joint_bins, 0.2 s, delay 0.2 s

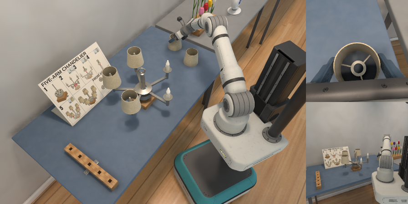R joints 105 62 67 53 28 101, -60 -791 72, 23 -59 -78, -93 -36 0, 85. Torso joints 464. Base. Camera 676 426 1157, -25 -56 -79, -90 43 -2

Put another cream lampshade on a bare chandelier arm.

130 114 131 121 150 120 189 128 128 128 128
